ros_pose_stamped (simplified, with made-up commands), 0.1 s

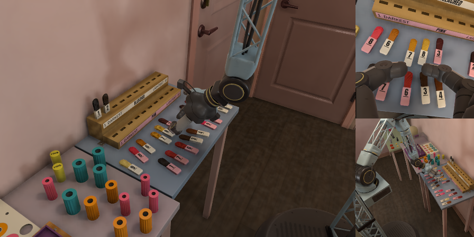R 702 -20 904, 60 -24 -76, -22 -97 13, 22, tips 0 -24 158, 30 125 157, 0 21 161, -30 124 157. Camera 582 703 1464, 13 -79 -60, -98 -19 5
pose: {position: {x: 0.7024, y: -0.0204, z: 0.9038}, orientation: {x: 0.935, y: -0.082, z: 0.331, w: 0.101}}
gripper: {position: 0.0222}
thumb: {thumb_x: 0.0000, thumb_y: -0.0241, thumb_z: 0.1577}
index: {index_x: 0.0303, index_y: 0.1246, index_z: 0.1569}
middle: {middle_x: 0.0000, middle_y: 0.0213, middle_z: 0.1606}
ring: {ring_x: -0.0303, ring_y: 0.1244, ring_z: 0.1571}

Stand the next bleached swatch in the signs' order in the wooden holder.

pose: {position: {x: 0.6744, y: -0.0274, z: 0.8857}, orientation: {x: 0.960, y: -0.077, z: 0.254, w: 0.084}}
thumb: {thumb_x: 0.0000, thumb_y: -0.0240, thumb_z: 0.1578}
index: {index_x: 0.0303, index_y: 0.1242, index_z: 0.1574}
middle: {middle_x: 0.0000, middle_y: 0.0208, middle_z: 0.1604}
ring: {ring_x: -0.0303, ring_y: 0.1242, ring_z: 0.1573}
